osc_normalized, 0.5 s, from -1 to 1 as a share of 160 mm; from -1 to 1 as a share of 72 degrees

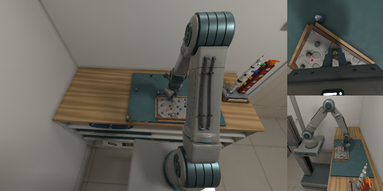R 485 28 47, -1 1 -100, 67 -74 -1, 14. Base. Camera -5 158 755, 57 6 -82, 10 -99 0

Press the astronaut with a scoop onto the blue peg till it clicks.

[0.001, -0.005, 0.008, 0.000, 0.000, 0.000, 0.48, 0.000, 0.000, 0.000]
